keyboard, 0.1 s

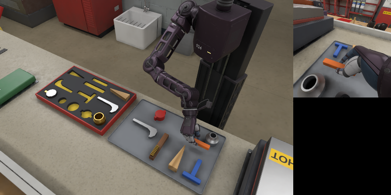R 213 797 492, 44 85 -28, -54 1 -84, 7, tips 12 25 104, 13 52 106, 6 37 58, -8 33 53, -18 33 47. Base. Camera 849, 0 73 69, 100 0 0

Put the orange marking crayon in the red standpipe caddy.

> a17 r9 w13 x7
